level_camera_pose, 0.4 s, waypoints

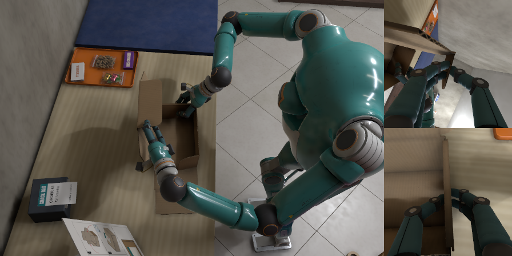R -1 1124 891, -60 80 -1, -4 -1 100, 3, tips 0 -10 144, 12 10 146, -12 10 146. L -93 942 686, -34 5 94, -38 -92 -9, 0, tips 0 9 145, 12 -3 146, -12 -8 146. Base. Camera 1171, 3 81 59, 100 -4 0
R500781473440580499496499600003t500500500i500500500m500500500 L477736421466505594462408491000t500500500i500500500m500500500 B500500500

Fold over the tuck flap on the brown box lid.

R500781473440580499496499600000t500522488i500483492m500482492 L471733421468510594428432483000t500472483i500512494m500519490
